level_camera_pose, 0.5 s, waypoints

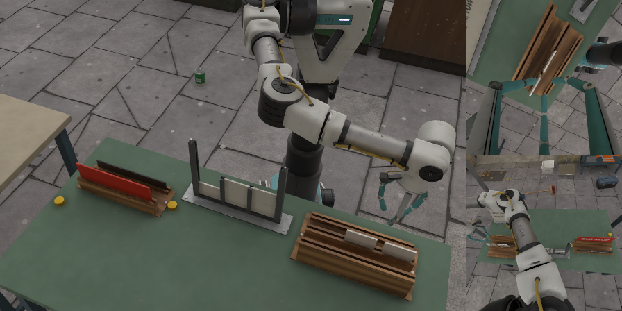R 433 990 707, -6 100 4, 39 -1 92, 39, tips 0 -26 200, 23 13 200, -23 13 200. Base. Camera 1223, 0 73 68, 100 0 0
R608748427494600504539499592039t500500500i500500500m500500500 B500500500

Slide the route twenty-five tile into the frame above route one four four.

R621775421494600502538500593040
